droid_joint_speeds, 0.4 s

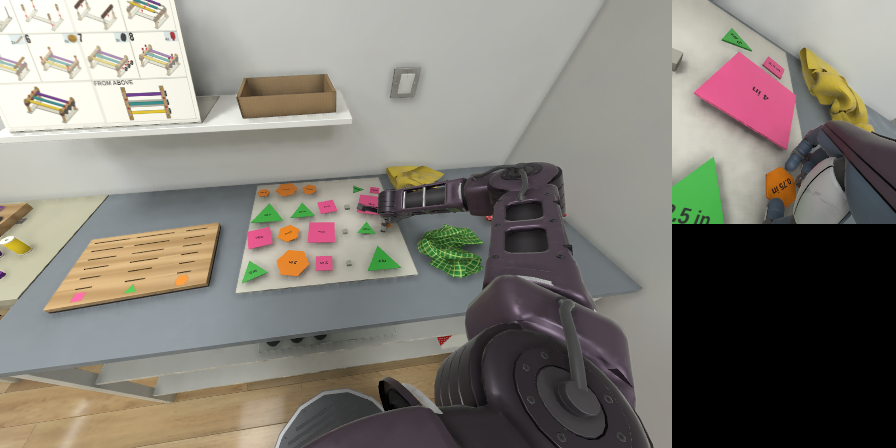R joints 90 65 -124 92 -136 58 -75, 495 -427 8, -1 0 -100, 61 -80 -1, 17, tips 14 19 90, 14 60 91, 6 36 63, -8 34 56, -18 33 50. Torso joints 642. Base. Head -28 47. Camera 121 -41 563, 60 -32 -73, -47 -88 0

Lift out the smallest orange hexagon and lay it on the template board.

[-0.02, -0.01, 0.00, -0.02, 0.00, -0.01, 0.00, 0.79, 0.000, 0.000, 0.000, 0.000, 0.000, 0.000, 0.000, 0.000, 0.000, 0.000, 0.000, 0.000, 0.000, 0.000, 0.000, 0.000, 0.000, 0.000, 0.000, 0.00, 0.00]
